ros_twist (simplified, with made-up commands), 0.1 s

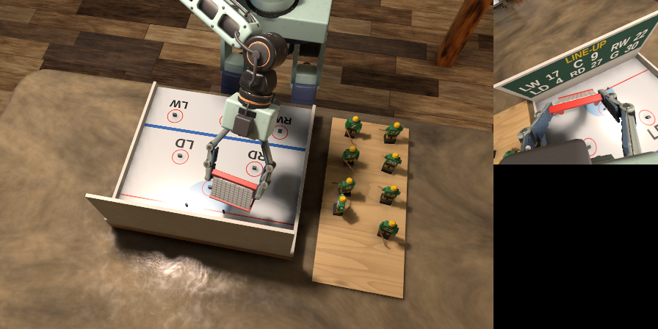R 615 28 158, 60 -11 -79, -18 -98 0, 102. Camera 970 152 992, -43 -12 -90, -21 98 -3

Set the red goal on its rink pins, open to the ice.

twist: {linear: {x: 0.047, y: -0.173, z: -0.080}, angular: {x: 0.00, y: 0.00, z: 0.43}}
gripper: {position: 0.093}
